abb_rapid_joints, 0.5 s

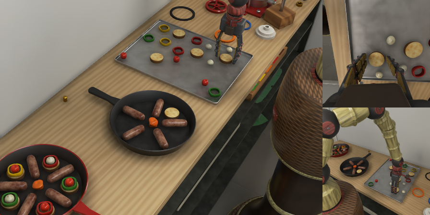R joints 51 27 45 90 0 19 -119, 345 -388 33, 0 1 -100, 92 -38 -1, 66. Torso joints 411. Base. Camera 621 1237 1226, -1 -73 -68, -100 -5 7
MoveAbsJ [51.1,26.8,45.0,89.7,0.1,18.6,-118.7], vmax, fine, tool0;
g_MoveTo 66.0;
Set_torso [411.0];
Set_base [0.0,0.0,0.0];

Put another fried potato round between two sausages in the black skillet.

g_MoveTo 47.0;
Set_base [0.1,0.0,0.0];
